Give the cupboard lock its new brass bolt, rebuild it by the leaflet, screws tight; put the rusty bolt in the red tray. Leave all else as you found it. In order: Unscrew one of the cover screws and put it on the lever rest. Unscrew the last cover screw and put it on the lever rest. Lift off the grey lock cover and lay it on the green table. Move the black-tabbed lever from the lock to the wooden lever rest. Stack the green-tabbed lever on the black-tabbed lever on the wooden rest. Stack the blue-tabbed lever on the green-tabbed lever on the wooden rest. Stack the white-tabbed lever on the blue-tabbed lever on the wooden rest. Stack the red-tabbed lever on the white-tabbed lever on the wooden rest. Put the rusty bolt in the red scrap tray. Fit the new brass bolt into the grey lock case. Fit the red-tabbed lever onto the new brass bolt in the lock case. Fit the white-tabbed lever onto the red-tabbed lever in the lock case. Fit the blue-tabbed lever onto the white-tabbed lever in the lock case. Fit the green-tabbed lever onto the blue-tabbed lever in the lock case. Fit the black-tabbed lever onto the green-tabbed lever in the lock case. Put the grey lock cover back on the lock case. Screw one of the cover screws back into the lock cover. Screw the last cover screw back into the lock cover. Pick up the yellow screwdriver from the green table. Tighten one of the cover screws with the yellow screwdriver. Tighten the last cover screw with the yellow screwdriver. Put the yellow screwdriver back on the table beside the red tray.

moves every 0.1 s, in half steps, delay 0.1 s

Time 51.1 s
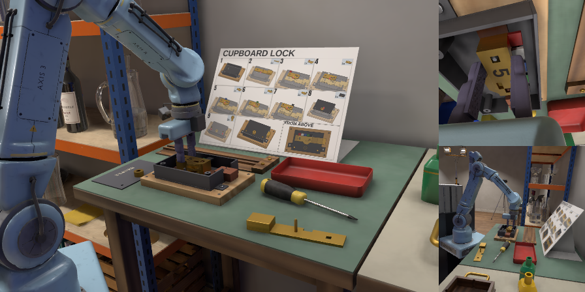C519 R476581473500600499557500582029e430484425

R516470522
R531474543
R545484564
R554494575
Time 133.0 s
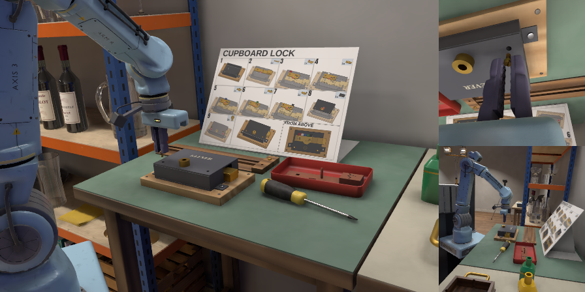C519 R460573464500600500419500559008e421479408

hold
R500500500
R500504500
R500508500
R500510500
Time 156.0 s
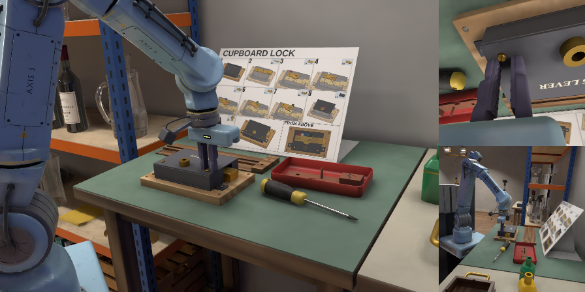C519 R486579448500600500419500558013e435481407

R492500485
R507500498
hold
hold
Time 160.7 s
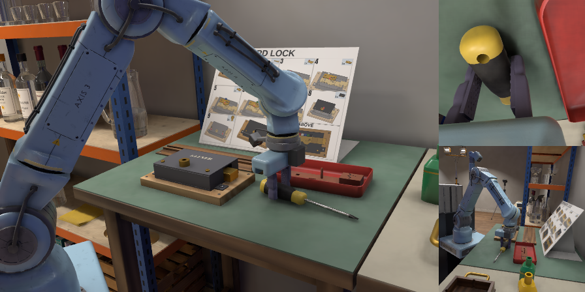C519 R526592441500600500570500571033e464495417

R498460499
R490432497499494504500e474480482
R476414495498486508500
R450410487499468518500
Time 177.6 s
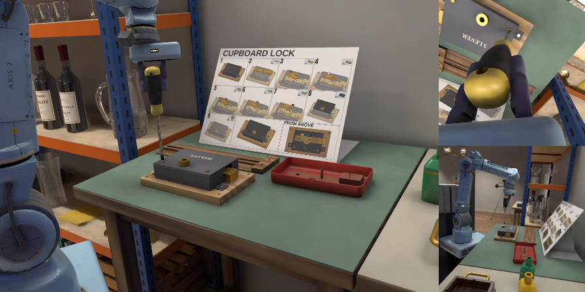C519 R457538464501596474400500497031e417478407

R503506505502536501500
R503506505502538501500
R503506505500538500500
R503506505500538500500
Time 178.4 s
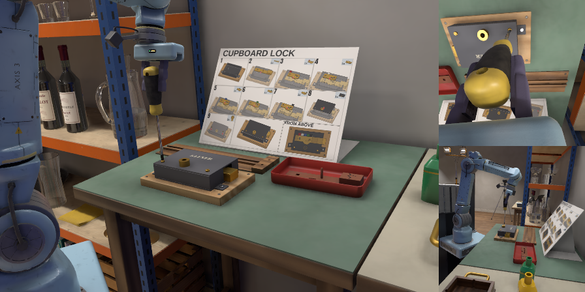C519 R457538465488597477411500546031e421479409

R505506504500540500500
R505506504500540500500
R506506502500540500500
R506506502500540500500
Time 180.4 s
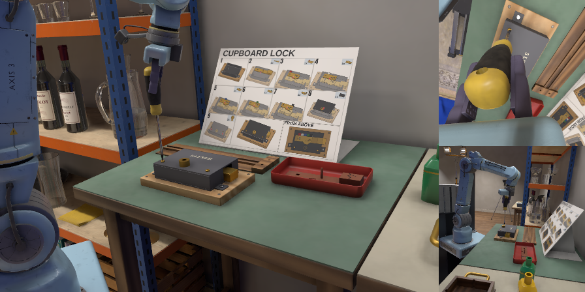C519 R461538467474596501503500600031e421479407

hold
R501504498500492500500
R499500497500482500500
R498494499498484499500
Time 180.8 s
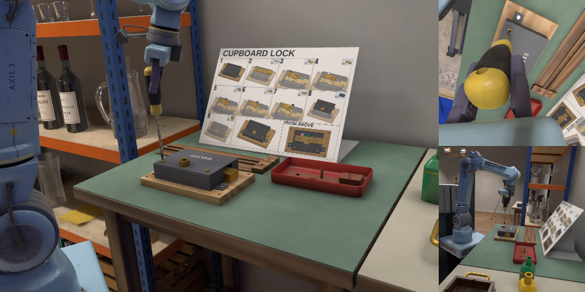C519 R461538467473596500499500600031e421479407

R498488499
R500482500
R505478497501502498500
R528484484498510493500
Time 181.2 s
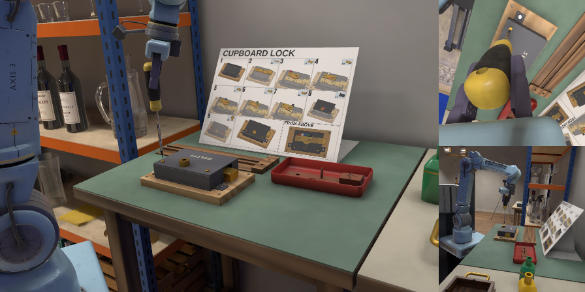C519 R461536467474597498494501600031e421479407

R554488467494518486500
R580490451492524479500
R593490443491530474500
R602498441490534472500
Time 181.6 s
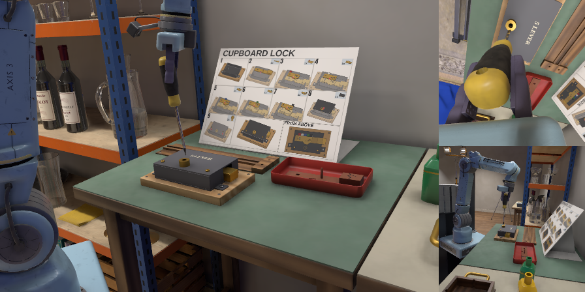C519 R471533461483599497506504600031e422479406

R606508441488534471500
R607512445488534471500
R606514447490532472500e540508500
R608516448490532472500
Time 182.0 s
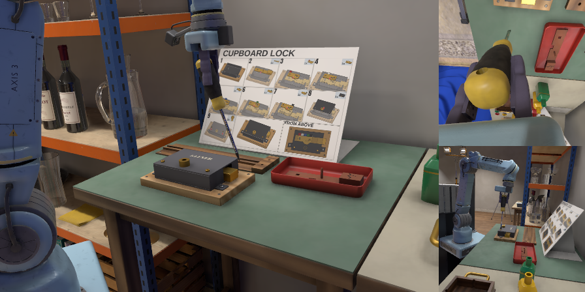C519 R497534447505599490535508593031e426479406

R608518449489532474500
R604530455491530474500
R598546459493526477500
R594556460493526477500
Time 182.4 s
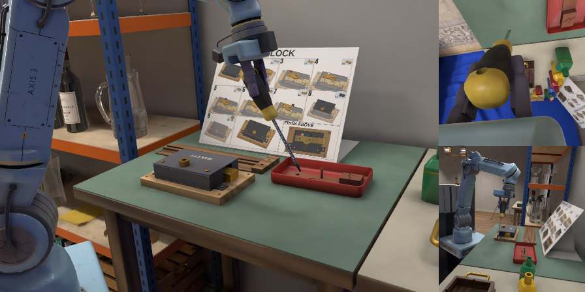C519 R520539436520596480557505582031e437482407

R588562464492524479500
R565566474492518485500
R541566483495512490500
R519554493
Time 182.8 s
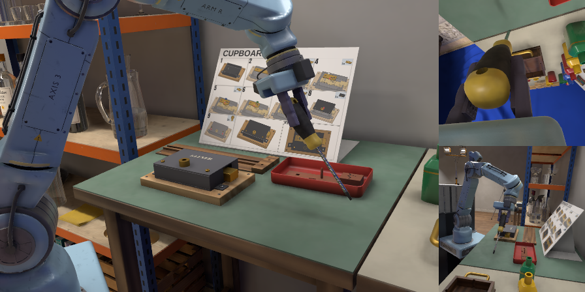C519 R535551430528592472569501573031e449487410

R504540499
R499522502
R499506502
hold
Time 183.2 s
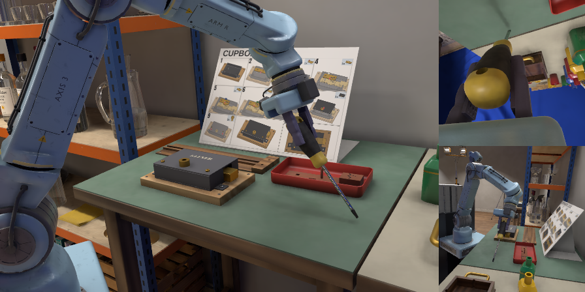C519 R538560429530591470570500571031e453488411

hold
hold
R497512503502500501500
R493524508503500503500
R484536518505498510500
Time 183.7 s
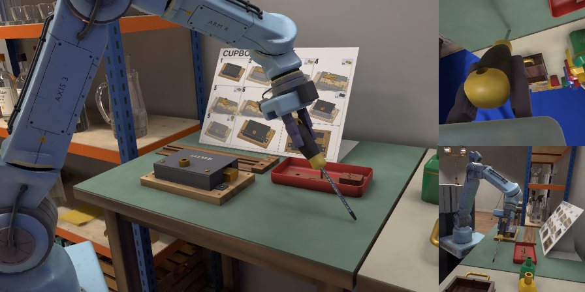C519 R537562429529591471571500571031e453488411

R472548529511496518500
R467560532515498526500
R471564527517498526500
R474570523516500528500
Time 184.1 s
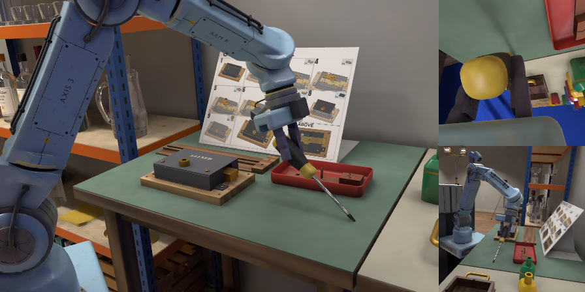C519 R532571436519595477569504572031e455490413

R480570519515502528500e547526489
R482570517515504528500
R484566512515504526500
R489556509512504521500
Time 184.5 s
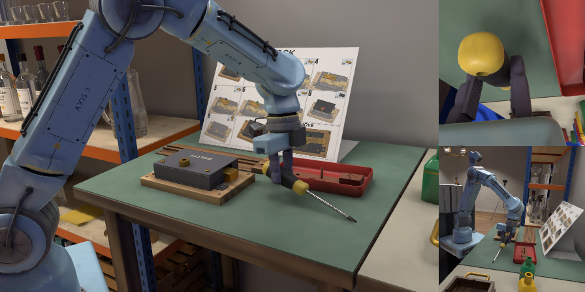C519 R528583439503599485569509572031e464495412

R494538505510504516500
R497518501
hold
hold
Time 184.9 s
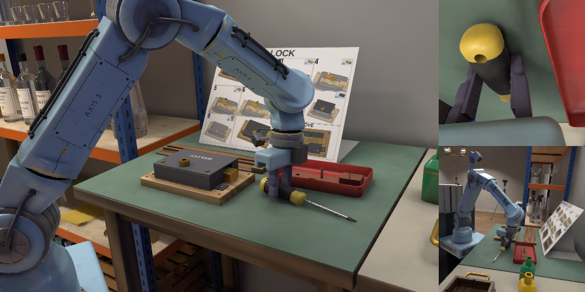C519 R526592440492599491569512571031e470499411

R500500500500500500500
hold
hold
hold
R500500500500500500519
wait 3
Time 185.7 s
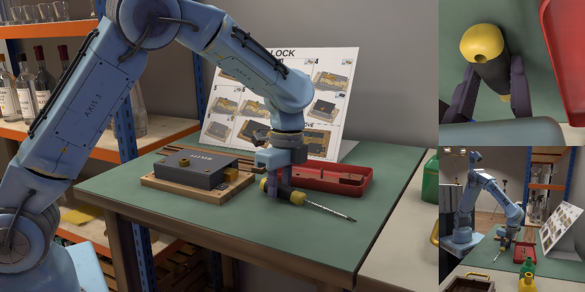C519 R526592440492599491569512571040e470499411

hold
hold
R501496503
R505484506502500501500
R505464506
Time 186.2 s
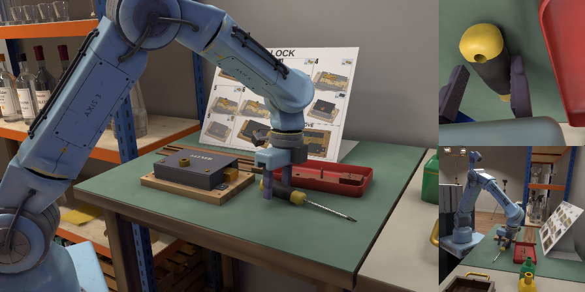C519 R526592440492599491569512571050e470499411

R502436501
R495412494503500499522
R487400481506500495500
R480400471509500492500
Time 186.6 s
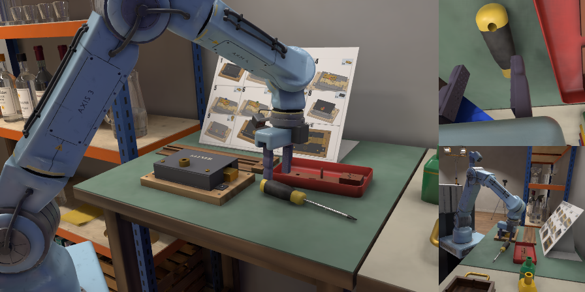C519 R526578441492599492569511571052e465495410

R478408468509500490500
R481426473507500492500
R485448481506500495500
R491470487
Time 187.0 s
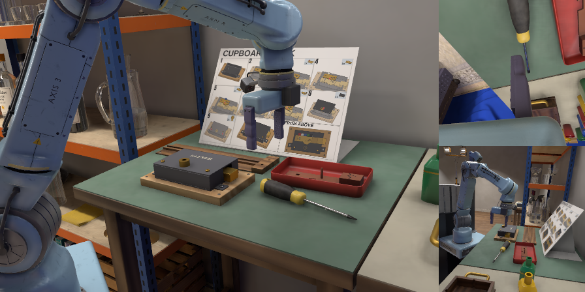C519 R522559435499600498570502571072e451487404

R497488495
hold
R500500500
R500500500501500498500
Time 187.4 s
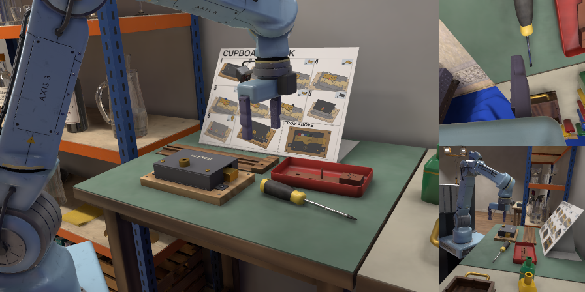C519 R521555433500600500570500572072e448485403

hold
hold
hold
hold
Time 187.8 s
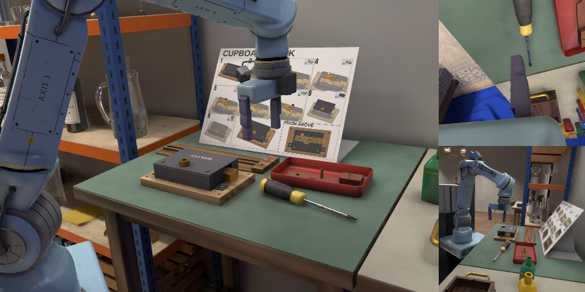C519 R521554433501600500570500572072e447485403

hold
hold
hold
hold
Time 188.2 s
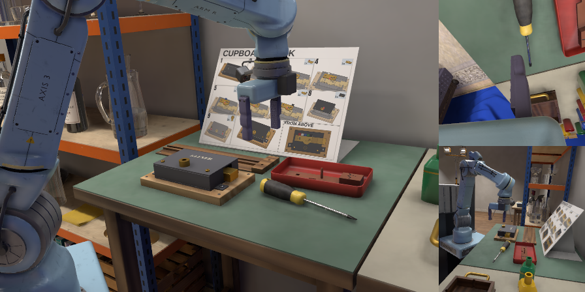C519 R521555433500600500570500572072e448485403

hold
hold
hold
hold
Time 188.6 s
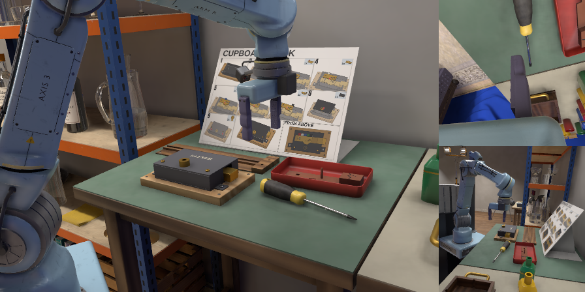C519 R521555433500600500570500572072e448485403

done
